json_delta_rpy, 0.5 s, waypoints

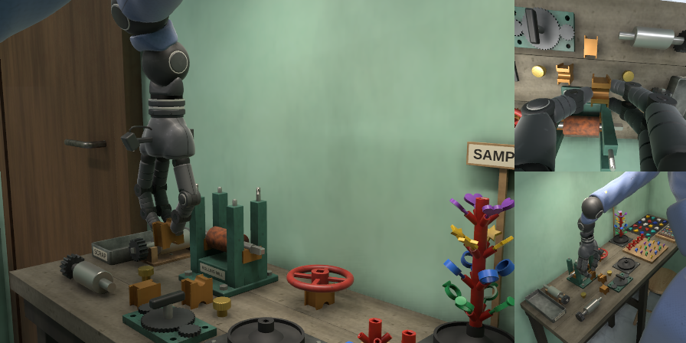R 596 18 945, 0 3 -100, -19 98 2, 21, tips 0 -22 176, 15 21 178, -15 21 178. Camera 226 -844 1172, 53 83 -15, 84 -54 -1

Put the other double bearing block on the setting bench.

{"arm": {"position": {"x": -0.1, "y": -0.8, "z": -62.7}, "rotation": {"roll": 0.1, "pitch": -0.1, "yaw": 0.0}, "grip": 0.04, "thumb": {"thumb_x": 0.0, "thumb_y": 18.4, "thumb_z": -7.8}, "index": {"index_x": 0.0, "index_y": -16.7, "index_z": -6.5}, "middle": {"middle_x": 0.0, "middle_y": -16.5, "middle_z": -5.7}}}
